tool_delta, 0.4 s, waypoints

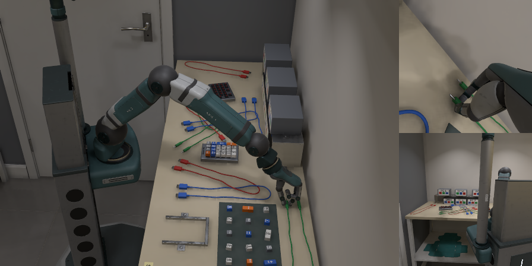R 293 1168 1177, -2 97 -22, 99 0 -13, 0, tips 15 38 124, 16 57 126, 6 44 73. Base. Camera 1184, 0 60 80, 100 0 0

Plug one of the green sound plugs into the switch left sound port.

R503500489502500496500t501505498i501492497m500500496
